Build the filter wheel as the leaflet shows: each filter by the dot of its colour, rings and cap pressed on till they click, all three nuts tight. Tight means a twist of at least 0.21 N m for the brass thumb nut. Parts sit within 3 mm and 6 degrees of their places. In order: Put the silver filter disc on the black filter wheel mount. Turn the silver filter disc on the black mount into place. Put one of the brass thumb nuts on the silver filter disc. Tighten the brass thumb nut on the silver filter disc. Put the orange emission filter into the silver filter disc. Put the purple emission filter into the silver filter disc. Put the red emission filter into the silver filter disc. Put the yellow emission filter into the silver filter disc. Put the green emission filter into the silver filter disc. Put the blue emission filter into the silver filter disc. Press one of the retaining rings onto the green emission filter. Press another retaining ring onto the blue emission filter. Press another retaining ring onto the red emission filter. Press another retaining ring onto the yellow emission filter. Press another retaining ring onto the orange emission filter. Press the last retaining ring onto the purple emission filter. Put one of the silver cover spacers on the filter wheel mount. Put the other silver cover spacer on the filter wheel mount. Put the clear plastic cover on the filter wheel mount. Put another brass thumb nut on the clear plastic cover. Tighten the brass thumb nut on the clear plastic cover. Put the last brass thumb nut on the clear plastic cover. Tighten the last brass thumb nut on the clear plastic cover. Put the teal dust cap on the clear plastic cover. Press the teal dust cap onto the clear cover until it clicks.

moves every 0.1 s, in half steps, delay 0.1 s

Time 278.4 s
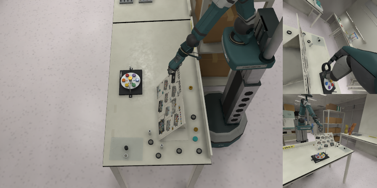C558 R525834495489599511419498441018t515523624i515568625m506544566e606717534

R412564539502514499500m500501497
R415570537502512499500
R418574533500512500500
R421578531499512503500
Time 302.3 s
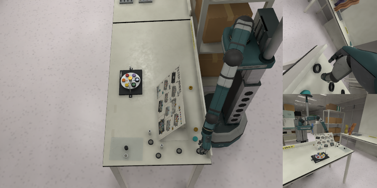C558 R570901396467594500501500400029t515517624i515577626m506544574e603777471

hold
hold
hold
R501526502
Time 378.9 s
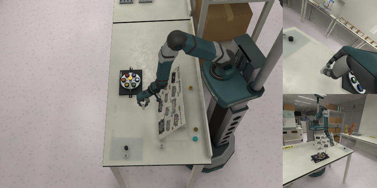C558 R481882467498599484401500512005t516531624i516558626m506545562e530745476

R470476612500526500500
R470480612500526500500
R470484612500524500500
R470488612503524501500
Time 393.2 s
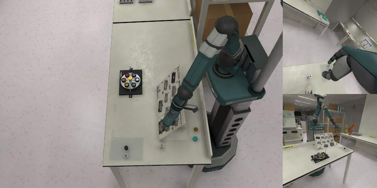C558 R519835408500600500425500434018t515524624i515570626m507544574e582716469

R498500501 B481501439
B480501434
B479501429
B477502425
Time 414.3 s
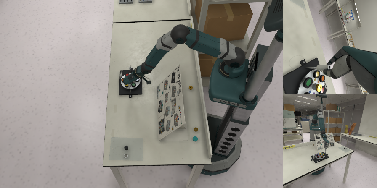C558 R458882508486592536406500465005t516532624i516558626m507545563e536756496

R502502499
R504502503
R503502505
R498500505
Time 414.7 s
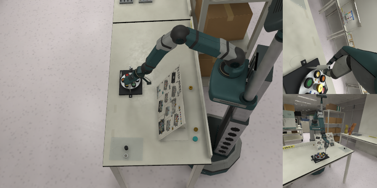C558 R458883507486592536406500465005t516532624i516558626m507545563e536757496

R495500503
R495500498
R500502496
R502502495
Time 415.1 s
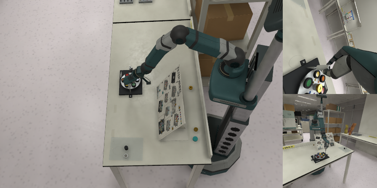C558 R457883508486592536406500465005t516532624i516558626m507545563e536757497

R504504498
R501506502
hold
hold
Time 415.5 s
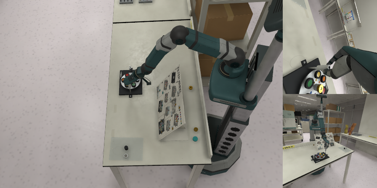C558 R458884507486592536406500465005t516532624i516558626m507545563e535758496

R501500502
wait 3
R500506500
R500512500
R501514497
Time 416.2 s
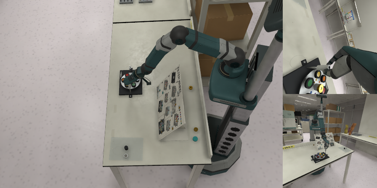C558 R458885508486592536406500465005t516532624i516558626m507545563e535759497

R501508497
R502504499
R504500503
R502500504
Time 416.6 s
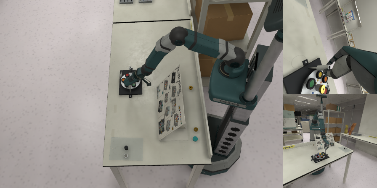C558 R458887507486592536406500465005t516532624i516558626m507545563e535760497

R497500504
R496502502
R496502500
R499506498
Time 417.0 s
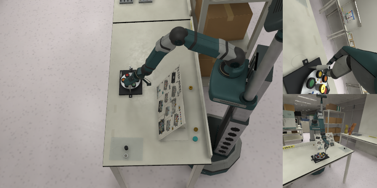C558 R458887508486592537406500465005t516532624i516558626m507545563e534761497

R502508499
hold
hold
hold
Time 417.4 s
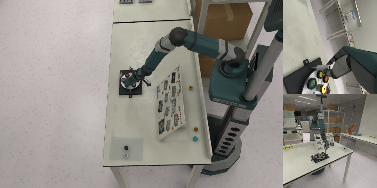C558 R458888508486592536406500465005t516532624i516558626m507545563e534761497

R500514500
R500530500
R500542500
R500544500
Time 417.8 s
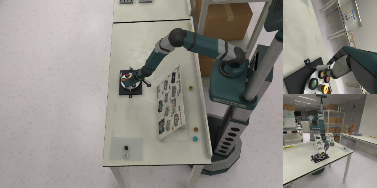C558 R458892508486592536406500465005t516532624i516558626m507545563e532766497

R500538500
R500530500
R500518500
R500512500
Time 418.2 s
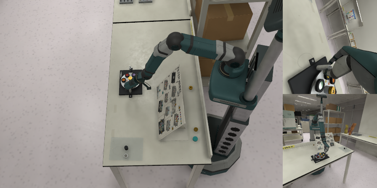C558 R458900508486592536406500465005t516532624i516558626m507545563e530771497

hold
R500504500
hold
hold
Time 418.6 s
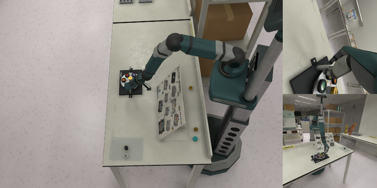C558 R458901508486592536406500465005t516532624i516558626m507545563e530772497

hold
Rt500506499i501495499
Rt499500500i500499500
Rt500498500i500502500
Rt500496500i499504500
Rt500493499i499510499m500500502
Rt500493500m500497504
Rt500498500i500505500m500499505
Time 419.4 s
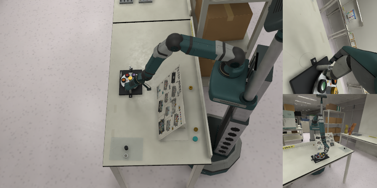C558 R458901508486592536406500465014t515526624i515565626m507545563e530772497

Ri500501500m499499508
hold
hold
R500474475496500500500m500500502
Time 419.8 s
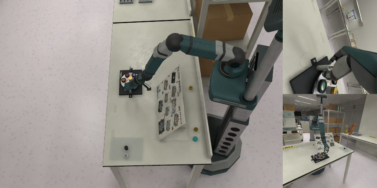C558 R458901508486592536406500465016t515525624i515568625m506543571e530772497

R501452447491502500500i500501500m500500503
R499460419486502499500
R498486399481504499500t500499500
R497502390480504497500
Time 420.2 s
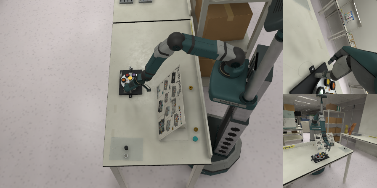C558 R457894498486594531406498466016t515525624i515569625m506543573e532766492

R498504387480504497500
R499502385479504495500t500499500
R498502383479504495500t500499500i500501500
R498502383479504495500
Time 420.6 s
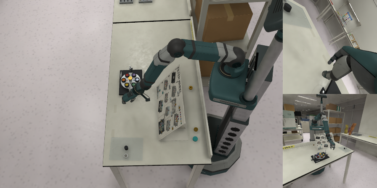C558 R456895474489598517405495469017t515525624i515570626m506543574e531767481

R497502386479504495500t500499500
R497502386481504494500t500499500
R499502385481504494500t500498500i500501500
R499502385480506493500
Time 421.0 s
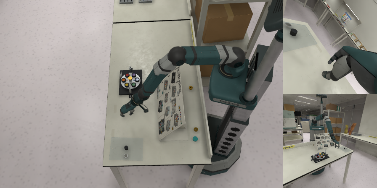C558 R455895447494600502404494473018t515524624i515571626m506543574e532771467

R497502386480506493500
R497502386482506492500
R497502386482506492500t500499500i500501500
R498502387482508492500
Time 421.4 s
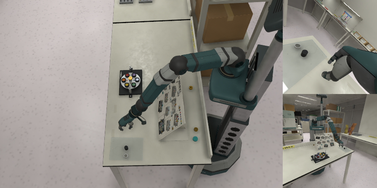C558 R454896426499599490403496478020t515522624i515571626m506543574e534775460

R500502395484508491500
R500500432
R501500472495502498500
R503500496
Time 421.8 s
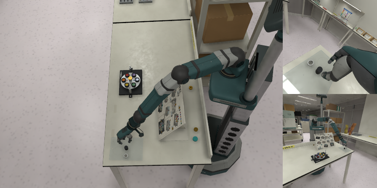C558 R454896405504598480401500483021t515522624i515572626m506543574e536783451

hold
hold
hold
hold
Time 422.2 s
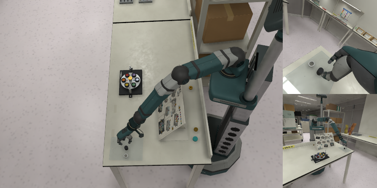C558 R454896405503598479401500483021t515522624i515572626m506543574e536783451

hold
R500508500491510500500
R502518499482520501500
R504522498477524499500
